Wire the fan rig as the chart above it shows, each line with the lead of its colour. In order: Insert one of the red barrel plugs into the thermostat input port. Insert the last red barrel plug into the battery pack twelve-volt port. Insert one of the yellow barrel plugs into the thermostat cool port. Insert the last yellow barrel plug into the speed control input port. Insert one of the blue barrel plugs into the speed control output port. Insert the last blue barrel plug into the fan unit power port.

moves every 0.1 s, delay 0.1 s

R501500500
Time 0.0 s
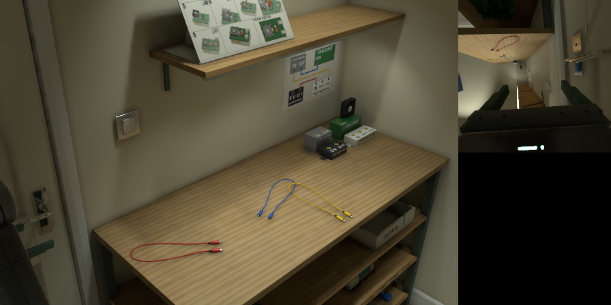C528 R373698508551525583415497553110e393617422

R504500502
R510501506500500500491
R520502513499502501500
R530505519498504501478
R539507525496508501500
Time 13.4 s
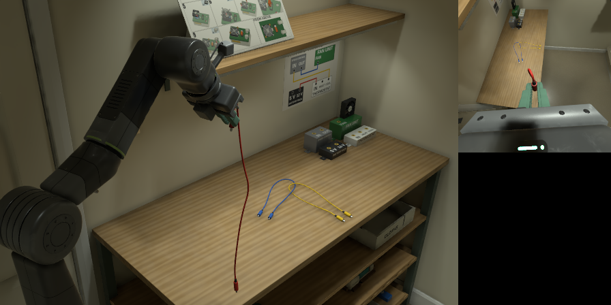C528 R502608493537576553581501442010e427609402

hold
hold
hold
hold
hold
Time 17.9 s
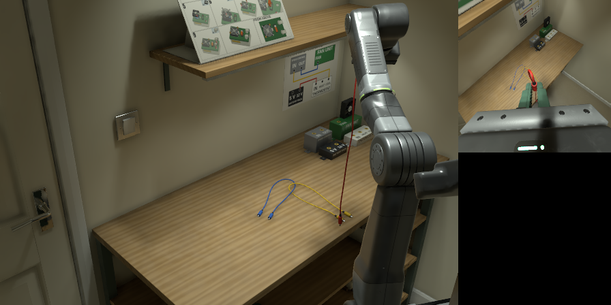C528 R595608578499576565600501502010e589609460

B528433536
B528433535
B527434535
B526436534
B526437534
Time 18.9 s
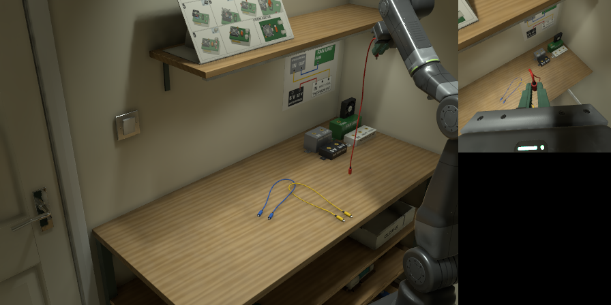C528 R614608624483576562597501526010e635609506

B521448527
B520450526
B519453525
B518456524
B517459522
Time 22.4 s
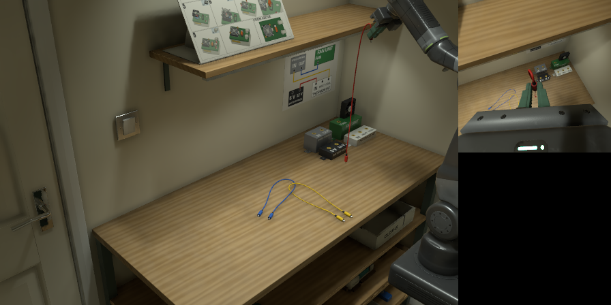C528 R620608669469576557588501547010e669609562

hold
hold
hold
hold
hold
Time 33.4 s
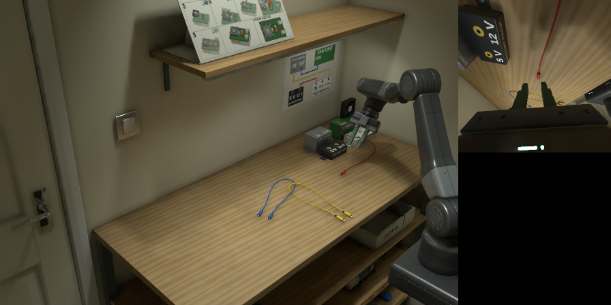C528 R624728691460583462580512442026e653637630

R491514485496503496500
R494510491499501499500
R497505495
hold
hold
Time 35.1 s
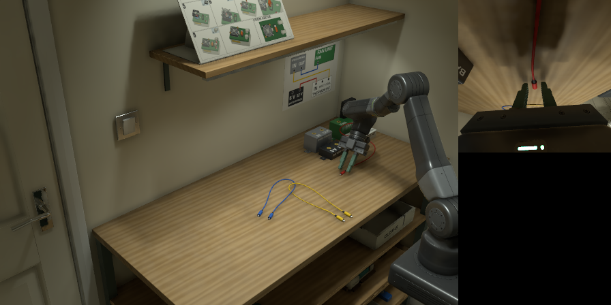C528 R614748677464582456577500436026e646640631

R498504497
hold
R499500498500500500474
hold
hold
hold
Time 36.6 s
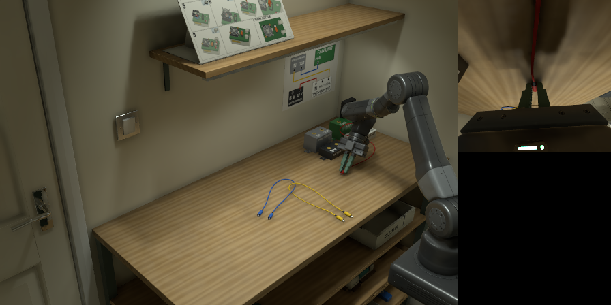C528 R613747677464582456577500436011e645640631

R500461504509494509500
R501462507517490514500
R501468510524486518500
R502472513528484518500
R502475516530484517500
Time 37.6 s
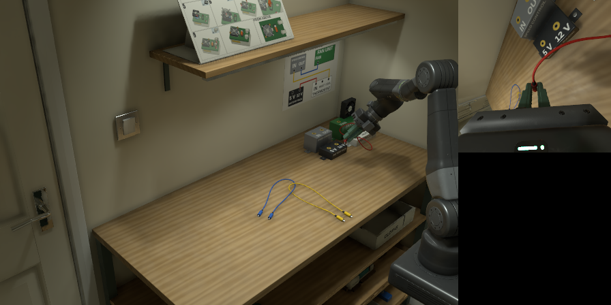C528 R617718696434574512575564520011e660623611

R510489529537490498500
R510491530537492494500
R508496532536493490500
R503506532535494487500
R498517530531496486500
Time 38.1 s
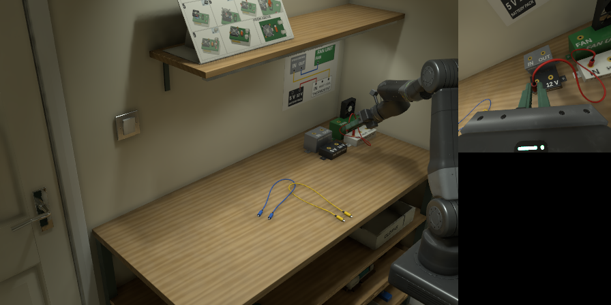C528 R621715713437563545573529562011e662622609

R492527525521498489500
R487531520511499493500
R487526514
R490517509
R494509504
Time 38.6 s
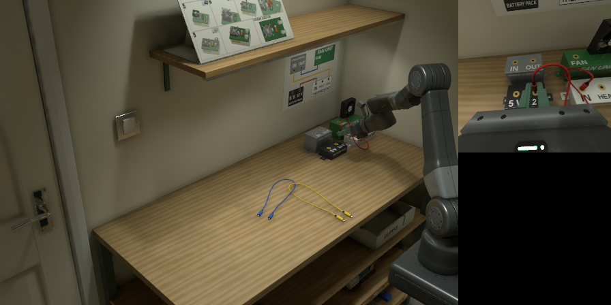C528 R616729725443557560573500569011e658629621

R497505501
R499502499
R500501499
hold
hold
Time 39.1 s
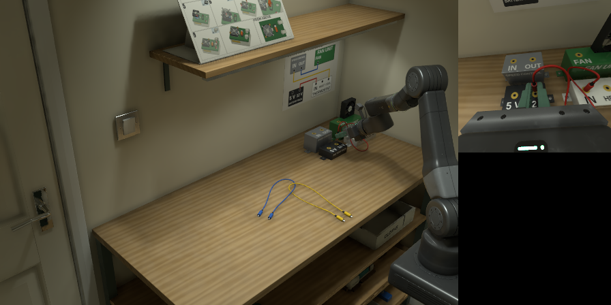C528 R615732726443557560573501569011e657632624

hold
R500503498
R499507498
R499508499
R500508499
R501507498
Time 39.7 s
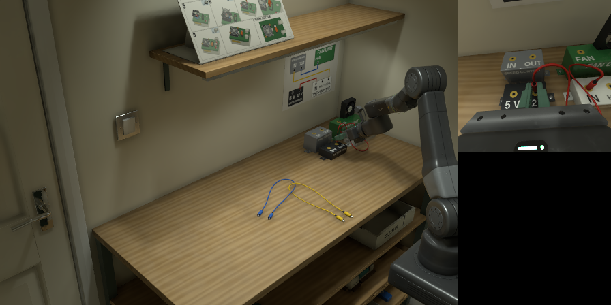C528 R615735726443557560573500569011e657633626

R500506498
R500506498
R500507498
R501508498
R501509498
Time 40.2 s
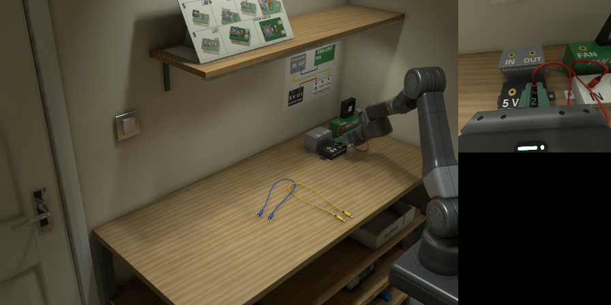C528 R615737726443556560573500569011e657634627

R501510498
R501511498499500499500
R501512498
R501511498
R500508498
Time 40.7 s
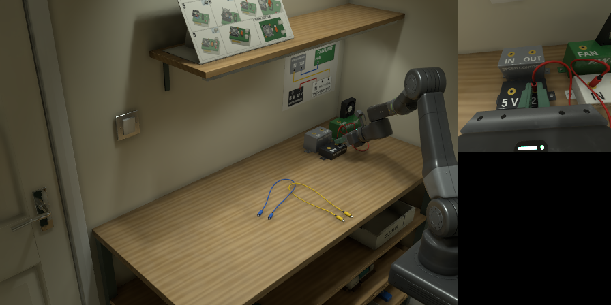C528 R615738726442554561573500569011e657635628

R500504499
R500501499
R500499499
hold
hold
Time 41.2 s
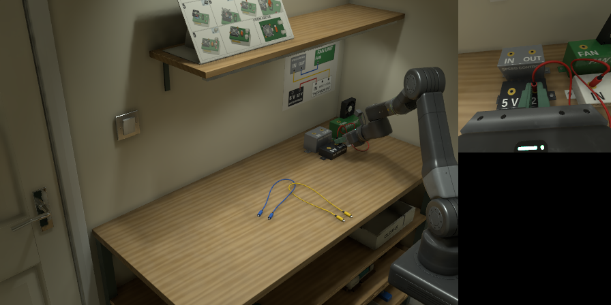C528 R615738726443556560573500569011e657635627

R500499498500500500515
R500499498501500500500
hold
hold
hold
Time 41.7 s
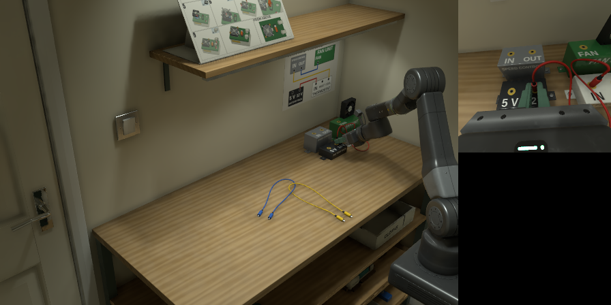C528 R615738726443556560573500569025e657635627

hold
hold
hold
R503494495
R506488490
R510480480
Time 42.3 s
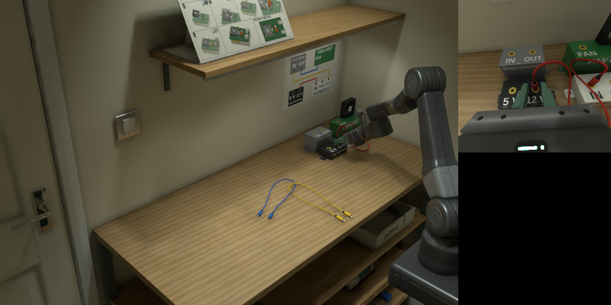C528 R616737724443556560573500569026e657634627

R512475470
R507474458497497501500
R498477448492494503500
R489483445485489504500
R483490445479485504500
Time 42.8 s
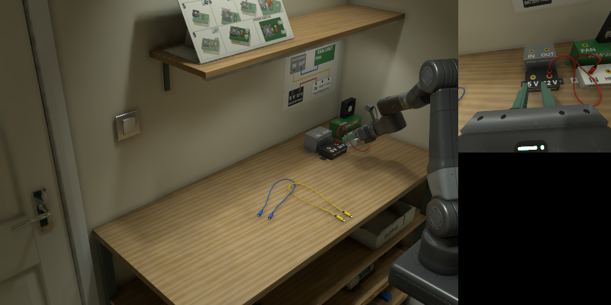C528 R618724703438559552568508573026e661622610

R481497446474484502500
R481500447471484498500
R481501449471486493500
R482502450471488488500
R483502450473489483500
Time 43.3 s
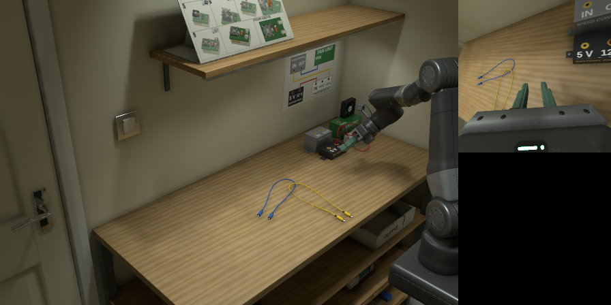C528 R609723675434575500549544575026e659619603

R484503451475491479500
R486503452477493476500
R488503453481494473500
R489502455485495470500
R490502456489497469500
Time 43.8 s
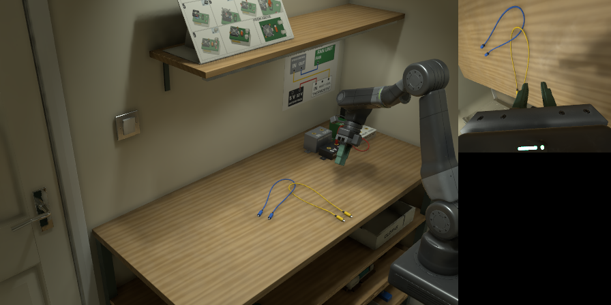C528 R601725648474587458562548562026e646621601

R492503457494498468500
R493504458498499468500
R494507457501499471500
R495511458503499477500
R498514464503500486500
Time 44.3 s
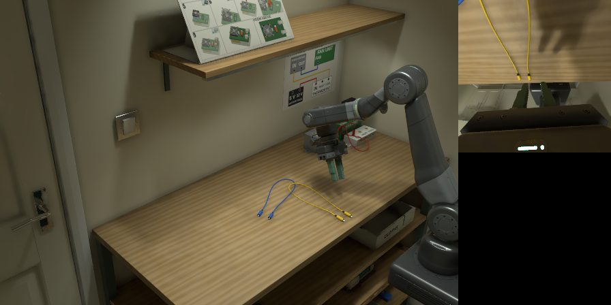C528 R597728623530584454579506561026e628624592

R501515472501500494500
R503512482500500498500
R503509490
R502505495
R502502498
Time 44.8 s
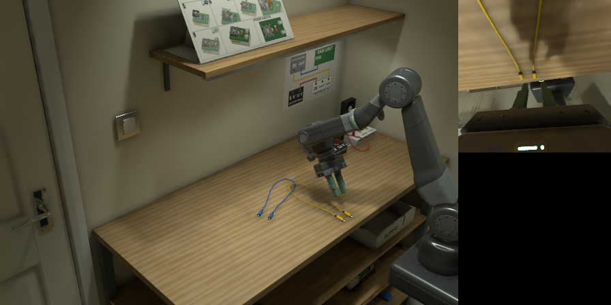C528 R598734614535582455579500562026e625624589

hold
hold
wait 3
R502500500
hold
R501500500
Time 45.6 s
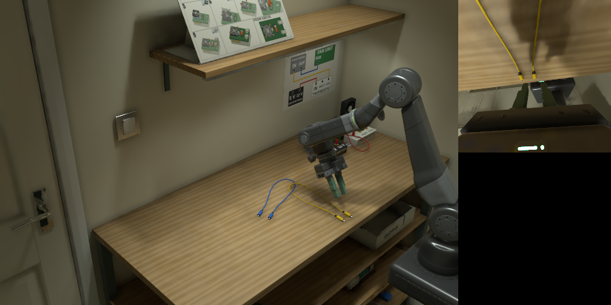C528 R598735614535582455579500561026e625624589

hold
hold
R504506496
R507514491
R509520487
R510524486
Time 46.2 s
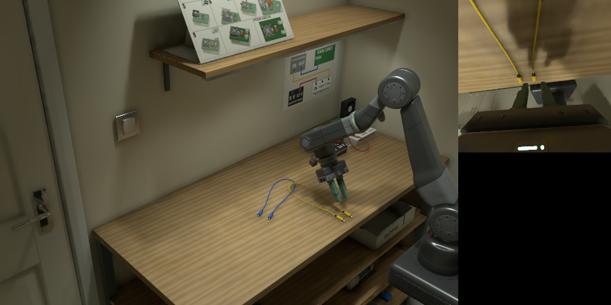C528 R600741610535582455579500561026e623625590

R510522487
R508517489
R506511493500500500500
R503505496
R502502498
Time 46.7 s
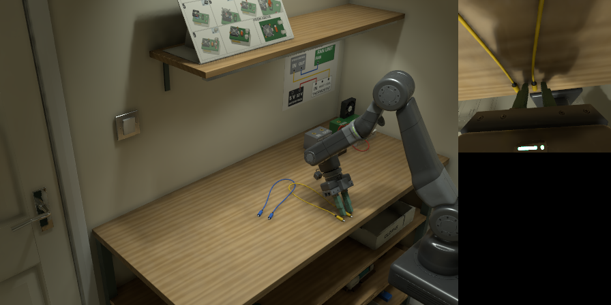C528 R604749606535582455579500561026e621627590

hold
R501500500500500500474
hold
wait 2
R501500499
hold
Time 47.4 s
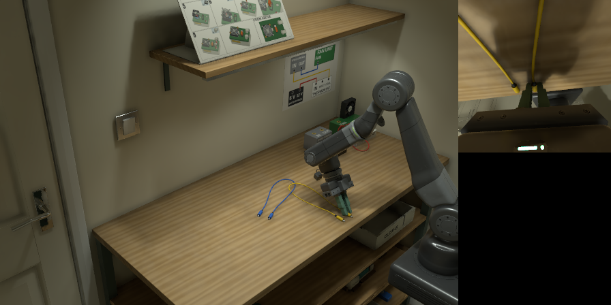C528 R604749606535582455579500561010e620627590

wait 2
R501493500
R500485500
R498472502501500501500
R496461505502499502500
R491453510506498505500
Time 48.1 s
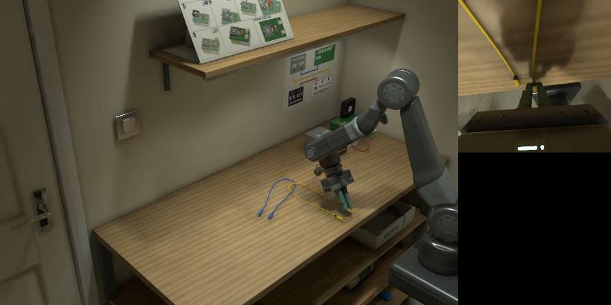C528 R603743606535583455579500561010e625624588

R486450514511497509500
R482450517515496512500
R479452520518495515500
R477454523520495516500
R476454525520497516500
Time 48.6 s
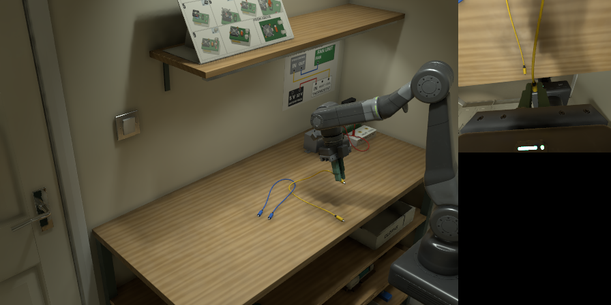C528 R594716615520595478575500567010e644614575

R475454525520498517500
R475453525520498517500
R476451524520499517500
R476450522520501517500
R480448520519502518500
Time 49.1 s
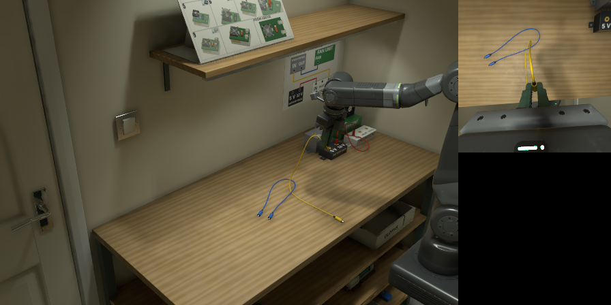C528 R580689629488598516572497569010e659610565

R483445518519502518500
R487443515517502517500
R491441511514503515500
R497440508510502511500
R502440505506501506500
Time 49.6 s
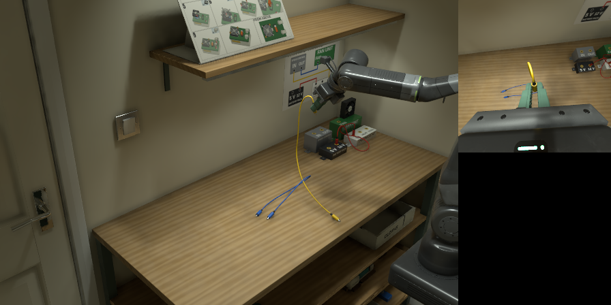C528 R571655638459578548576499565010e672609559

R507440503503501503500
R510441501
R514444499500500500500
R515448499
R514456499
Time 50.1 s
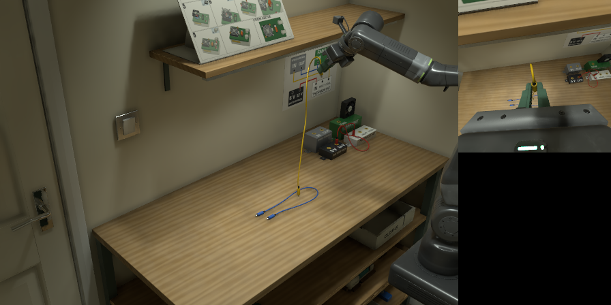C528 R575625639457574551577500564010e673609558

R512467499
R507481500
R503492500
hold
R501499500
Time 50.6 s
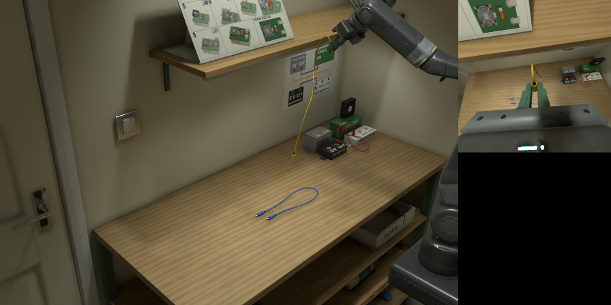C528 R580610638457574551577500564010e671609559

hold
hold
hold
hold
hold
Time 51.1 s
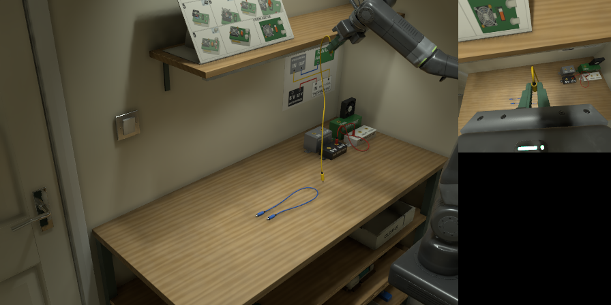C528 R580610638457574551577500564010e671609559

R500500500
hold
hold
R501500500
hold
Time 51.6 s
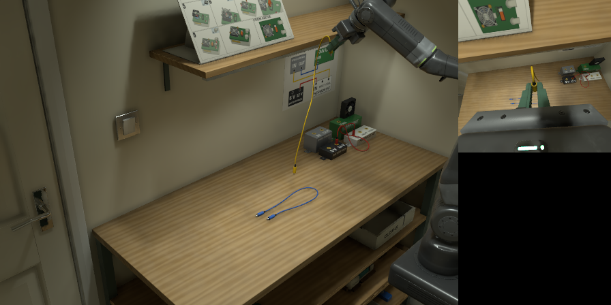C528 R580610638457574551577500564010e671609559

hold
hold
hold
hold
hold
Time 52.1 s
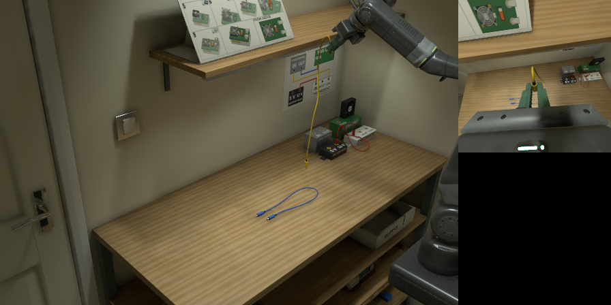C528 R580610638457574551577500564010e671609559

hold
hold
hold
hold
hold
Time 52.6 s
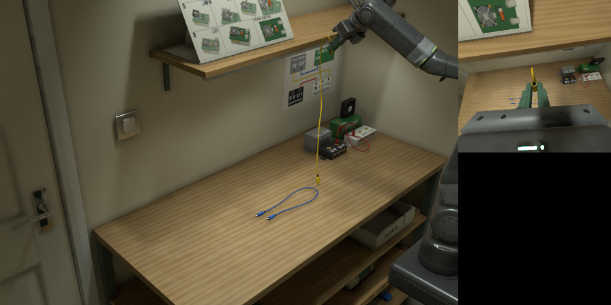C528 R580610638457574551577500564010e671609559

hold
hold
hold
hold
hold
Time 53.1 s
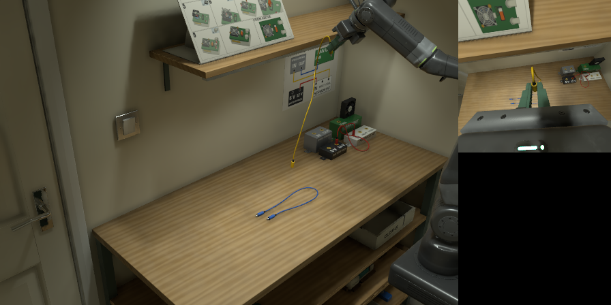C528 R580610638457574551577500564010e671609559

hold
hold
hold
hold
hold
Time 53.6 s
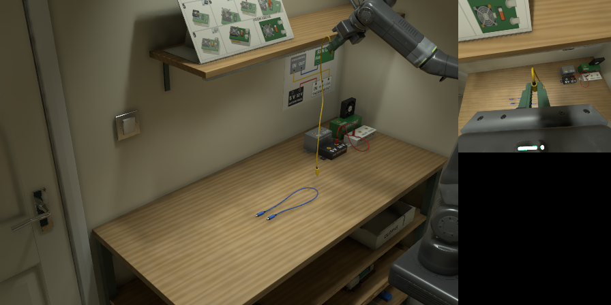C528 R580610638457574551577500564010e671609559

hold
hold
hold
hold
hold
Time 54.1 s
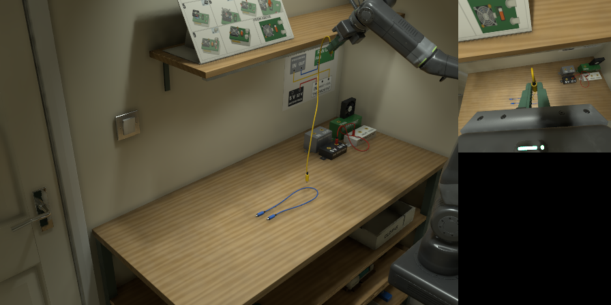C528 R580610638457574551577500564010e671609559

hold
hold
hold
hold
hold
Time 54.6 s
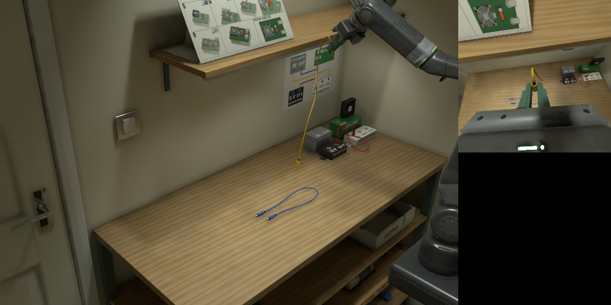C528 R580610638457574551577500564010e671609559

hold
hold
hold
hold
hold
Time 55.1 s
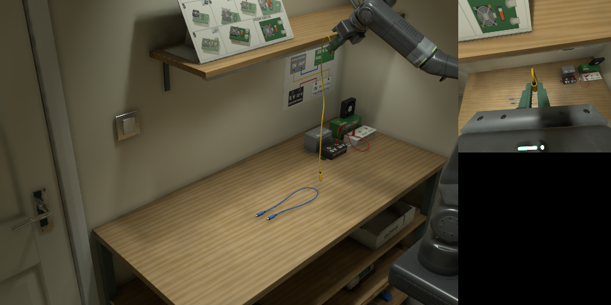C528 R580610638457574551577500564010e671609559

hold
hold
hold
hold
R501500501
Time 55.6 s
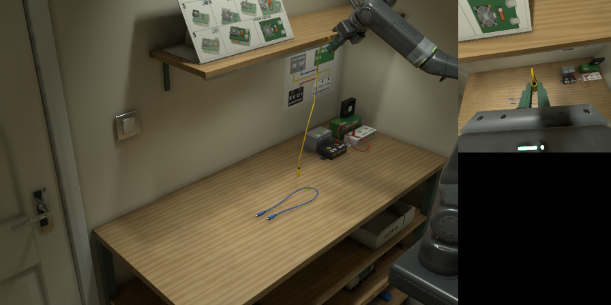C528 R580610638457574551577500564010e671609559

R506501504
R513503508
R525507515
R535512522
R544516526500499500500
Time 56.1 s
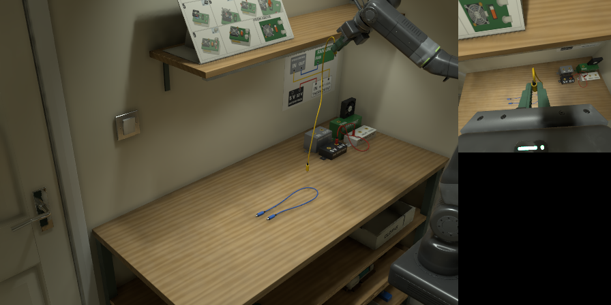C528 R586612643457574551577500564010e673609558

R548520528500498499500
R550523529500498499500
R549525529500498499500
R548526528500497499500
R547528528501497500500
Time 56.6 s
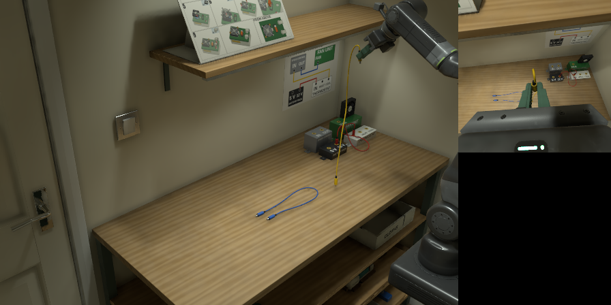C528 R615625660455575549573500568010e676609550

R547529529501498500500
R547530529500499501500
R545531529500499501500
R544532529501499501500
R543533529501501502500
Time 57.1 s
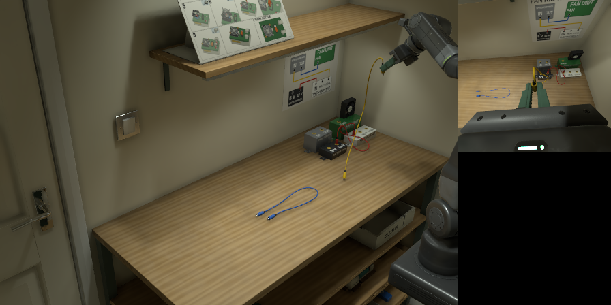C528 R638640675451573547571501571010e672609554

R542534530501502503500
R540535531501502503500
R539536532502503503500
R537537533502505502500
R534538534503505502500
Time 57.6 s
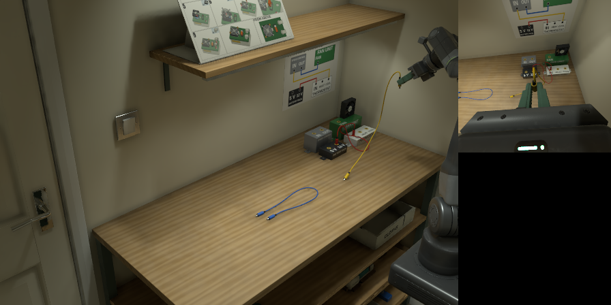C528 R662660692448569550572504569010e672610571

R530539536503506503500
R527541537503507503500
R523542539504508502500
R518542541504509502500
R510541543504510501500
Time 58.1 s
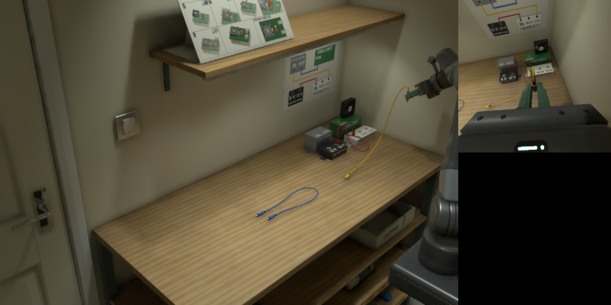C528 R678683713452564560580504560010e678615594

R502540545504511501500
R488537546504512500500
R477533545504512499500
R467528543503510499500
R462526540502508500500
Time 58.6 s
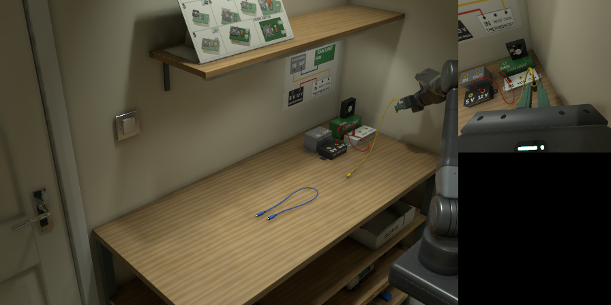C528 R677705739465559572590502543010e677625616

R463529538502507500500
R469533535502505499500
R478534529
R485530522
R491522516
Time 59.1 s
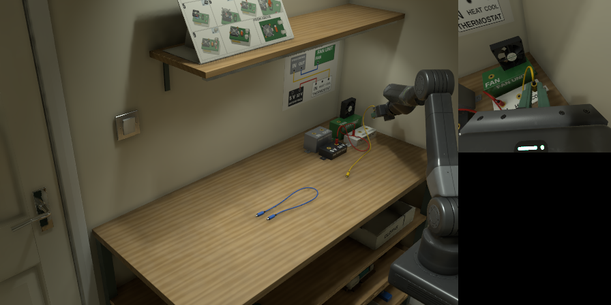C528 R660723759473558577594500533010e667640634

R494514511
R496508506
R498505502
hold
R499499499
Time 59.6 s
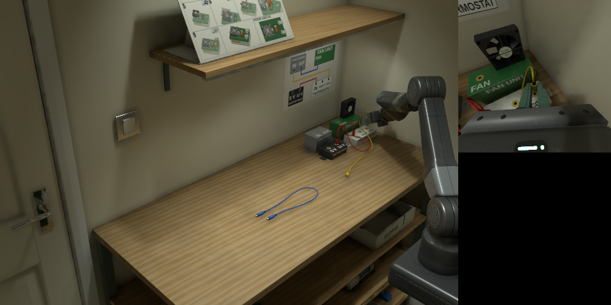C528 R657732766473557577594500533010e665647641

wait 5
R500498497
hold
hold
R500498499
hold
R500499499
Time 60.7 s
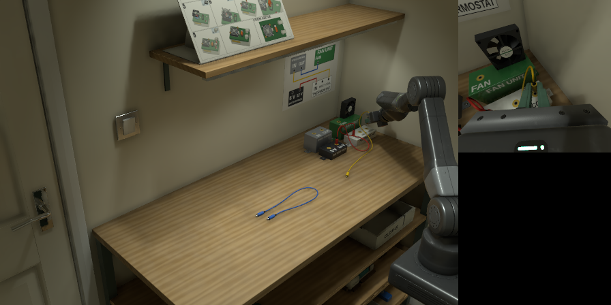C528 R657732765473557577594500533010e665647641

R499502499501500501500
R499505499
R500507499501500501500
R500507499
R500507498
